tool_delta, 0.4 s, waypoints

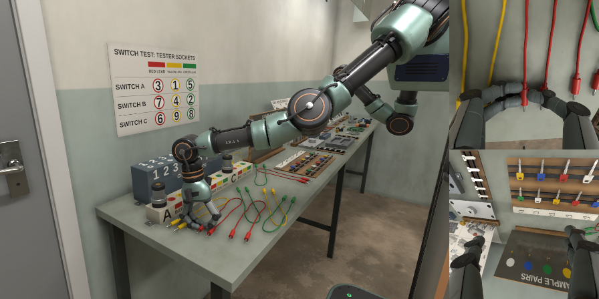R 466 196 1284, -25 89 37, -54 19 -82, 126, tips 0 -75 146, 12 74 147, -12 74 147. L -59 418 644, 16 98 -8, 88 -18 -45, 5, tips 0 12 129, 12 -10 131, -12 -11 130. Base. Camera 420, 0 28 96, 100 -1 0

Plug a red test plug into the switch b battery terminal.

R500500500500500500500 L500505472500500499495t500495498i500505497m500504499 B500500500
